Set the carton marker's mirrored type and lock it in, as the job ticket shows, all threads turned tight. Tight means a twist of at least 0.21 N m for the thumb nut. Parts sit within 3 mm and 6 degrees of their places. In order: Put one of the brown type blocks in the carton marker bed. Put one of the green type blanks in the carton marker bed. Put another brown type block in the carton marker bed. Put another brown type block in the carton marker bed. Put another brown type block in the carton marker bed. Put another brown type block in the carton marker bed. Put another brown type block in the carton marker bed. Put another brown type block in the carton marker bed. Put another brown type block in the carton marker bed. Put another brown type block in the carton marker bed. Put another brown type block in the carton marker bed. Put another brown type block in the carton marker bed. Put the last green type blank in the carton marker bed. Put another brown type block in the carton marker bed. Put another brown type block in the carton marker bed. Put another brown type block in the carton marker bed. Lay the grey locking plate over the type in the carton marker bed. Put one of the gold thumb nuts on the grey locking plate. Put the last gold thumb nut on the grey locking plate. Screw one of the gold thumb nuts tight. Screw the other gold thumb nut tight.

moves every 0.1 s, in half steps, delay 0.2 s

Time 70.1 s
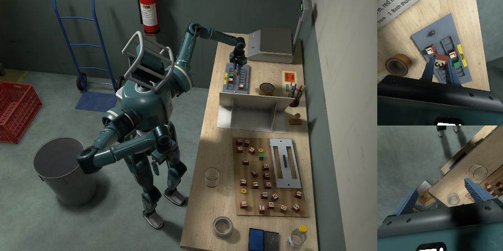C550 R466810450500600500566500575110e396766428 L570854662500600500431500572025e501772654

L494540566500462500500
L494540566502462500500
L492540566502462500500
L493538564502462498500
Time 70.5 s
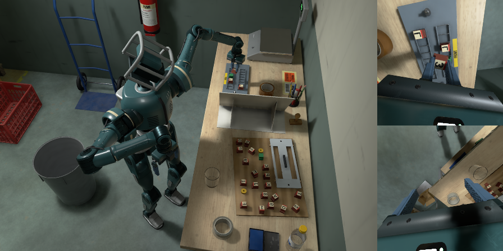C550 R466810450500600500566500575110e396766428 L568861674499600500415500553025e504776655

L494534558500466498500
L496526546500474500500
L497518530500484500500
L499512516502492500500
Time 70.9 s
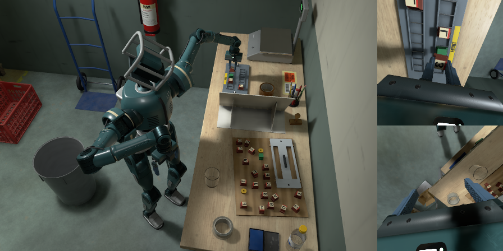C550 R466810450500600500566500575110e396766428 L567870689500600500403500525025e508783655

L499506506
L500504500
hold
hold
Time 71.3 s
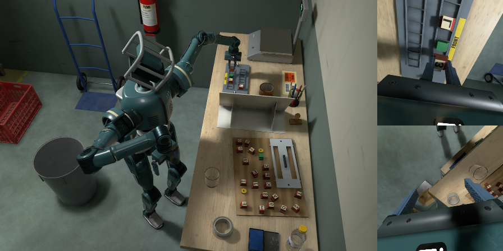C550 R466810450499600500566500575110e396766428 L566873693500600500401500517025e510786655

hold
L502514500
L504530501
L504540501
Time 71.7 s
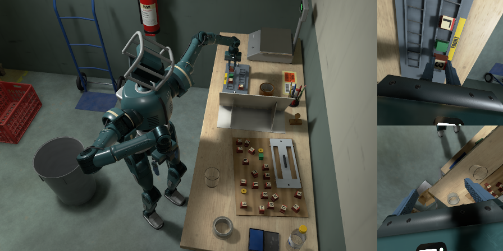C550 R466810450499600500566500575110e396766428 L566874693500600500402500517025e510786655

L502542498
L500534500502498500500
L500526500
hold
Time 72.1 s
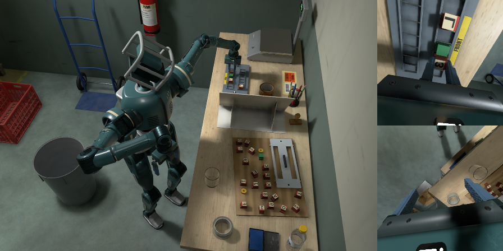C550 R466810450499600500566500575110e396766428 L567881693500600500402500517025e513791654

L500504500
hold
hold
L500500500500500500511
hold
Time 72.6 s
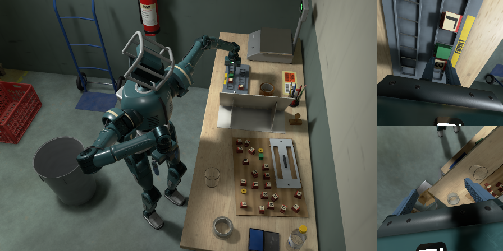C550 R466810450499600500566500575110e396766428 L567884693500600501401499517025e514792654

hold
hold
L500490500
L500474500
L503450494
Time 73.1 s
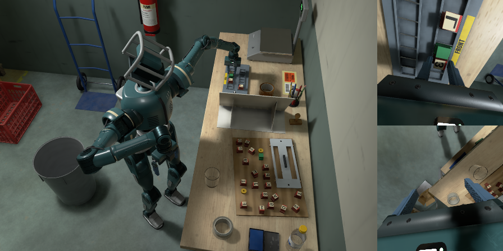C550 R466810450499600500566500575110e396766428 L567884693500600501401499517036e514792654

L509426483498502500500
L525420464500506500503
L544436439500510500500
L558454417500510500500
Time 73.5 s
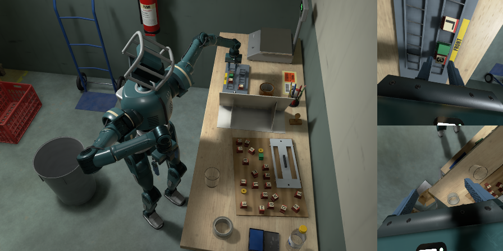C550 R466810450499600500566500575110e396766428 L567877692500600501401500517036e511787655

L561462411498512500500
L561464411498512500500
L561464411500512500500
L559464409500512500500
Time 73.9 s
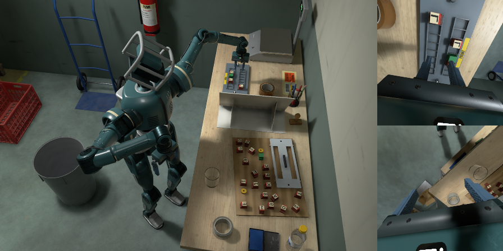C550 R466810450499600500566500575110e396766428 L577864679500600501403500523039e512781653

L555464408500512500500
L547460407498512500500
L540456402498514500500
L533454398500514500500
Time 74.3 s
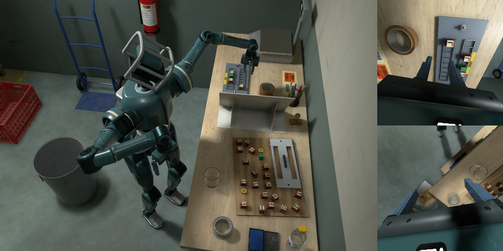C550 R466810450499600500566500575110e396766428 L591855658500600501406500533039e519782650

L527454397500514500500
L520454400500512500500
L514452401500512500500
L509450396498514500500
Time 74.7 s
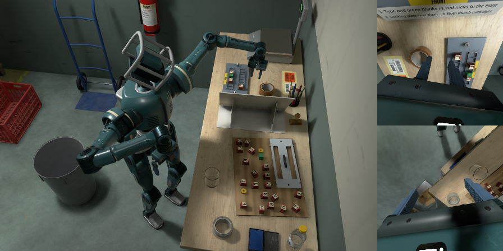C550 R466810450499600500566500575110e396766428 L597847639500600501409500541039e524785647

L504452397498514500500
L498450396500514500500
L494450397500514500500
L492456411498512500500e550560448
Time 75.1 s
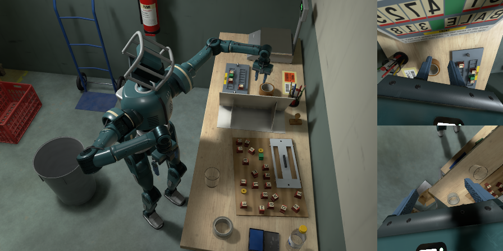C550 R466810450499600500566500575110e396766428 L600836615500600501414500550039e531792643

L492466431498510500500e535522462
Re500496502 L493474448500508500500e521488475
Re502498502 L494478452500506500500e515476482
Re500500502 L493476446500506500500e516476479
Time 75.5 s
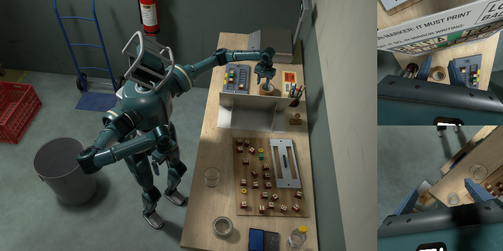C550 R467810450499600500566500575110e396766428 L599827597500600500418500558039e541803633

Re500498502 L490470423500510500500e524472468
L485470404500514500500e529474454
L483474391500516500500e535478441
L482484387500516500500e534482437
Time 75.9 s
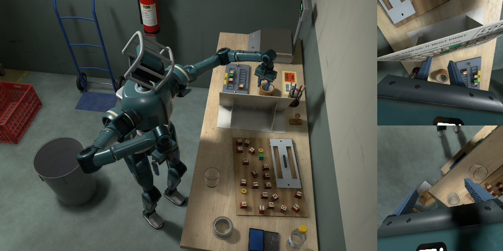C550 R466810450499600500566500575110e396766429 L597822585500600501422500562039e545798628

L482498387498516500500
L482508387498516500500
L481522389500514502500e525492431
L483532391500514502500
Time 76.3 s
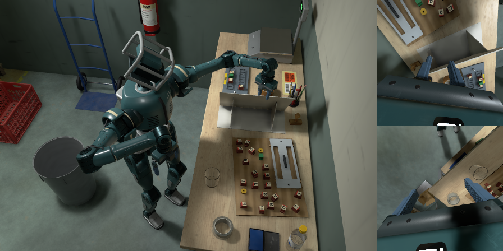C550 R466810450499600500566500575110e396765429 L594818562500600501429500571039e552794616

L484540398498514500500
L484552399498514500500
L484562406498514500500
L484570410500514500500
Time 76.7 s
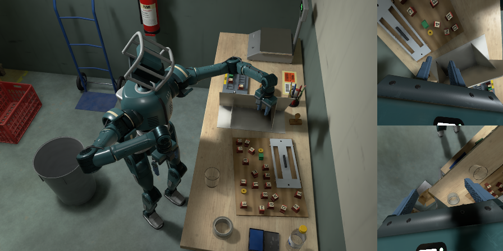C550 R466810450499600500566500575110e396766429 L590824539500600501437499578039e557794601

L485574414500514500500
L485576416498512500500
L486578418498512500500
L486578420500512500500
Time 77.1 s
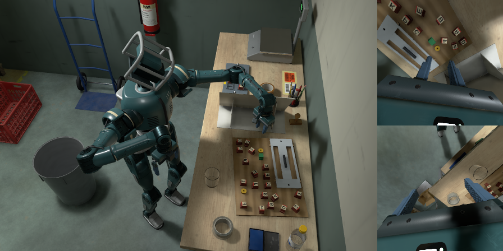C550 R466810450499600500566500575110e396766429 L587836522500600501444499583039e559799587

L486580418500512500500
L484580418498512500500e485528426
Re501504496 L486576422498512500500e481524427
L488568429498510498500
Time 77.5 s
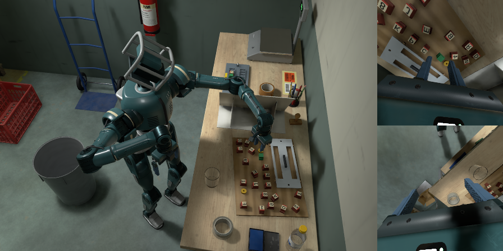C550 R466810450499600500566500575110e396766429 L584855503499600501453499588039e558806572

L492552446500508498500
L492534464
L497518483498502500500
L499510496
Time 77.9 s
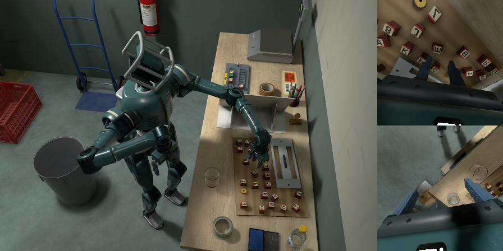C550 R466810450499600500566500575110e396766428 L581869488500600501459499591039e553811557

L502504500
hold
L500500500
hold
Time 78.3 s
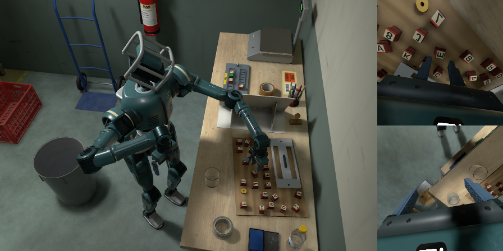C550 R466810450499600500566500575110e396766428 L581872486500600500460500592039e552812555

L500504500
L500520500
L500538500
L500554498500502500500
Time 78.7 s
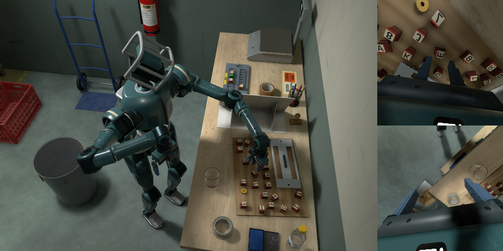C550 R466810450499600500566500575110e396766428 L581872486500600500460500592039e552812555

L500558498
L500550500
L500532500
L500516500
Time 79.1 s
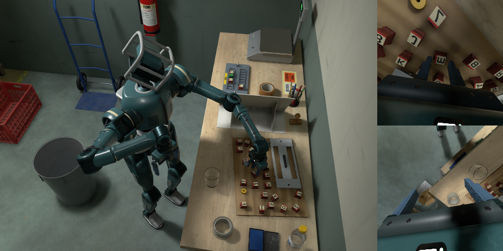C550 R466810450499600500566500575110e396766428 L581882486500600500461500592039e550817553

hold
L500500500
L500500500500500500461
hold
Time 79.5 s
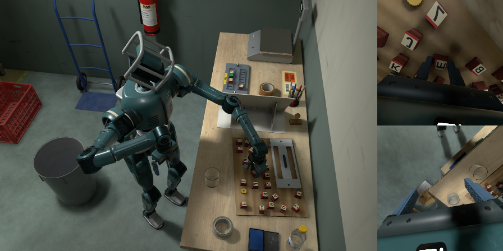C550 R466810450499600500566500575110e396766428 L581886486500600500461500592039e549819553

hold
hold
hold
hold
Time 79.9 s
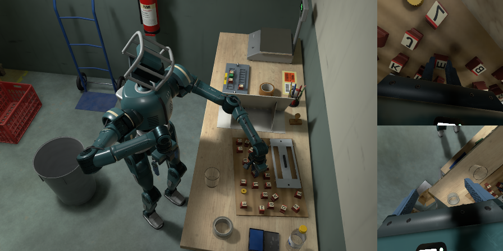C550 R466810450499600500566500575110e396766428 L581886486500600500461500592025e549819553

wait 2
L500480500
L500458500
L503428505500502500500e516462513
L508410512500504500500e518452522
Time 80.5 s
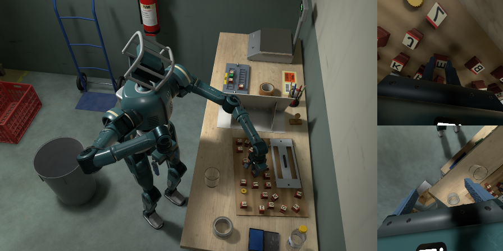C550 R466810450499600500566500575110e396766428 L581884486500600500461500592025e550819553

L522406534500510500500
L533410555500516500500
L542418571500522500500
L545426575502524500500
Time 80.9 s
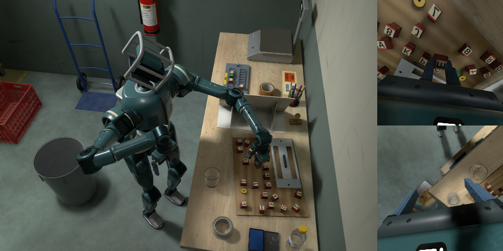C550 R466810450500600501566500575110e396766428 L584866491500600500466500594025e553810558

L549430578502524500500
L549428578500524500500
L549428578500524500500e510464548
Re500500500 L547428578502524500500e504460543
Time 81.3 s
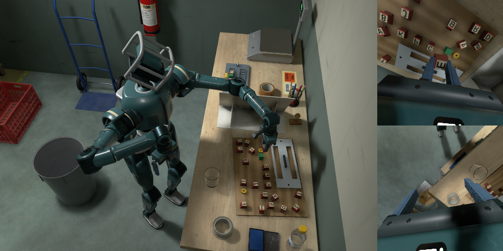C550 R466810450499600500566500575110e396766428 L594850506500600500482500598025e557803571

L547430580502524500500
L546432581500526500500
L544432583500526500500
L543434587502528500500
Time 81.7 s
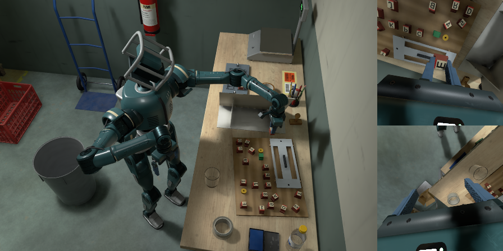C550 R466810450499600500566500575110e396766428 L602837521500600500498500600025e559796580

L539440590502528500500
L534444594500530500500
L530450603500530500500
L525458608500532500500
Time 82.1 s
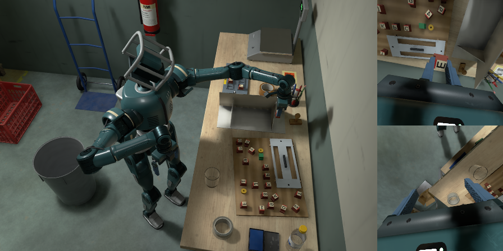C550 R466810450499600500566500575110e396766428 L612822542499600500520500598025e558790587

L517470611502534498500e489486559
L508480611502536498500e486492567
L498492613500536500500e480504578
L490506614500534500500
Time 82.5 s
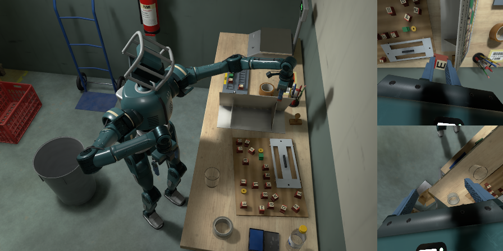C550 R466810450499600500566500575110e396766428 L616814561500600500540500592025e556787598

L481518615500534500500
L474526609500534500500
L469534606500532500500
L465538603502532500500
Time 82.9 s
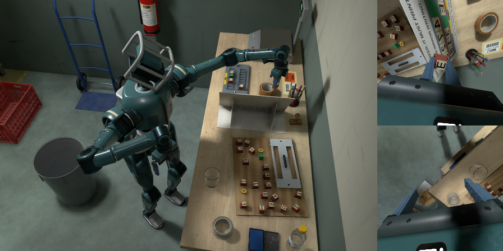C550 R466810450499600500566500575110e396766428 L613816588500600500564500577025e552789615

L462542599502532500500
L460546598500532502500
L456550598500530502500
L455552593500530500500
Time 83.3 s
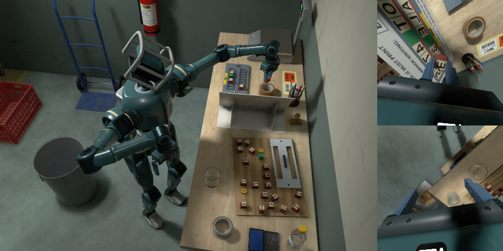C550 R466810450499600501566500575110e396766428 L606824609500600500580500560025e542795632

L453554589500530500500e433520557
Re500504500 L451556589500530500500e432522551
L452558587500528500500e429524544
L450558586500528500500
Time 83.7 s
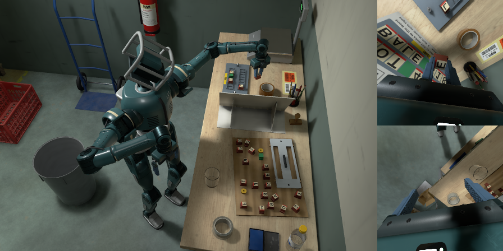C550 R466810450499600501566500575110e396766428 L597834627500600500590500543025e528799646

L448560586502528500500
L448560584502528500500
L448562584500528500500
L448562584500528500500
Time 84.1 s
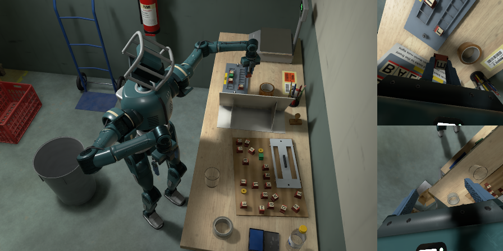C550 R466810450499600500566500575110e396766428 L585848647500600500598500522025e513803655

L448562584500528500500e449516515
L449560582500528500500e449518511
L451558579500528500500e456514508
L452554577502526500500e464514506
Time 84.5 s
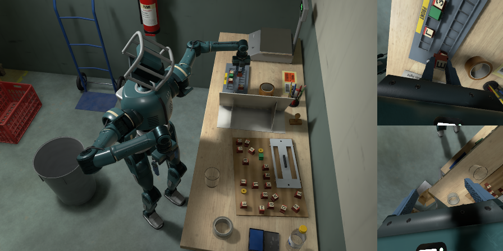C550 R466810450499600500566500575110e396767428 L576859662500600500600500504025e501805659

L463542560502520500500
L476530540500514500500
L488518520
L497510506
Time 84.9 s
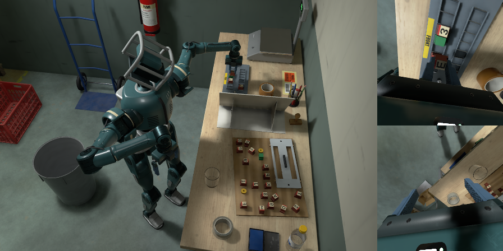C550 R466810450500600500566500575110e396766428 L565871678500600500599500485025e493809660

hold
hold
hold
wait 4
L498516498
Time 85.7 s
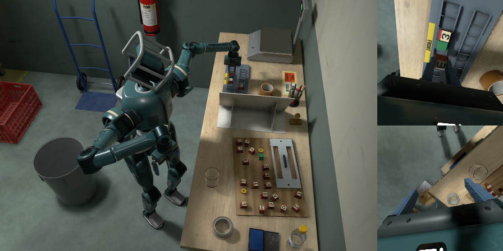C550 R466810450499600500566500575110e396766428 L565873680500600500599500483025e493809660

L498534500
L498546500
L500546500
L500536500
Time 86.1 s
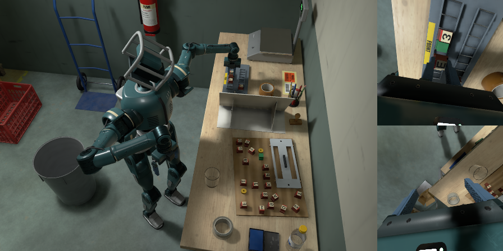C550 R466810450499600500566500575110e396766428 L564878680500600500599500483025e493810660

L500526500
L500514500
hold
hold
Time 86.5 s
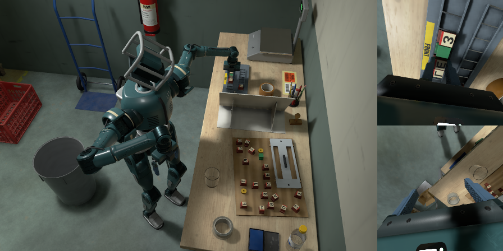C550 R466810450499600500566500575110e396766428 L564885680500600500599500483025e494812659

L500500500500500500511
hold
hold
hold
L500496500
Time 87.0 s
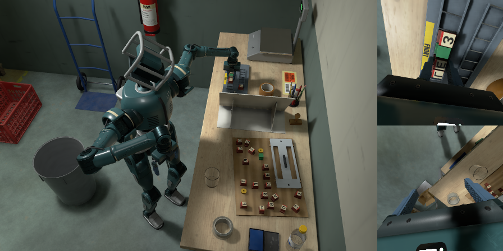C550 R466810450499600500566500575110e396766428 L564885680500600500599500483036e494813659

L500482500
L500462498
L501434494
L502412488
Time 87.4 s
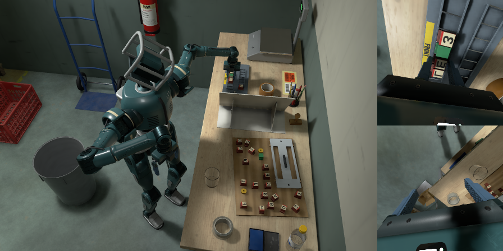C550 R466810450499600500566500575110e396766428 L564883680500600500599500483036e494812660

L505402472e489474504
L508400455e493478503
L510402443500498500500e500480502
L511406437e510480500
